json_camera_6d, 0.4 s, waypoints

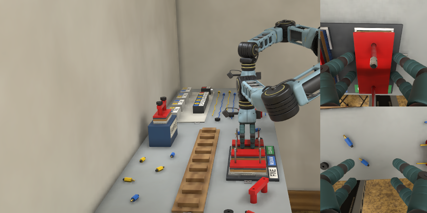R 386 -28 1958, 6 97 24, 22 -25 94, 61, tips 19 -38 131, 19 39 131, -19 38 131, -19 -39 131. L 329 134 1694, 6 97 24, 18 -24 95, 61, tips 19 38 131, 19 -39 131, -19 -39 131, -19 38 131. Base. Camera 596, -6 -97 -24
{"right": {"position": [0.386, -0.028, 1.958], "rotation": [-0.973, 0.003, 0.232, 0.224, -0.246, 0.943], "gripper": 0.061, "thumb": [0.019, -0.038, 0.131], "index": [0.019, 0.039, 0.131], "middle": [-0.019, 0.038, 0.131], "ring": [-0.019, -0.039, 0.131]}, "left": {"position": [0.329, 0.134, 1.694], "rotation": [-0.982, 0.013, 0.189, 0.180, -0.243, 0.953], "gripper": 0.061, "thumb": [0.019, 0.038, 0.131], "index": [0.019, -0.039, 0.131], "middle": [-0.019, -0.039, 0.131], "ring": [-0.019, 0.038, 0.131]}, "base": [0.000, 0.000, 0.000]}

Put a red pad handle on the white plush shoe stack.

{"right": {"position": [0.386, -0.028, 1.958], "rotation": [-0.973, 0.003, 0.232, 0.224, -0.246, 0.943], "gripper": 0.061, "thumb": [0.019, -0.039, 0.131], "index": [0.019, 0.038, 0.131], "middle": [-0.019, 0.038, 0.131], "ring": [-0.019, -0.039, 0.131]}, "left": {"position": [0.329, 0.104, 1.688], "rotation": [-0.982, 0.013, 0.189, 0.180, -0.243, 0.953], "gripper": 0.061, "thumb": [0.019, 0.039, 0.131], "index": [0.019, -0.039, 0.131], "middle": [-0.019, -0.040, 0.131], "ring": [-0.019, 0.039, 0.131]}, "base": [0.000, 0.000, 0.000]}
